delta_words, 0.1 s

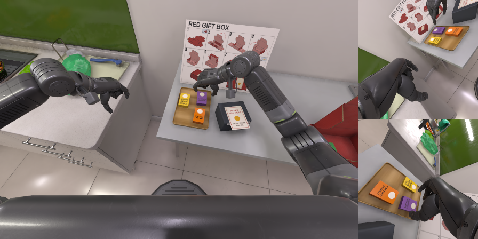R 114 486 447, 6 98 21, -95 -1 30, 42, tips 15 8 124, 15 85 125, 6 44 74, -10 40 66, -21 39 59. L -234 441 349, 0 100 0, -57 0 -82, 47, tips 15 -5 125, 15 -89 125, 6 -44 74, -10 -40 66, -22 -39 59. Base. Head 0 58. Camera 1455, 0 85 53, 100 0 0

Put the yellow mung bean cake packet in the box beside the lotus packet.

R left 59 down 22 away 20 tipaway 1 ccw 5 tipright 1 open 1t500499500i500500500m500500500r500500500l500501499 L right 0 tipaway 0 close 1t500499500i500500500m500500500r500500500l501501500 B500500500
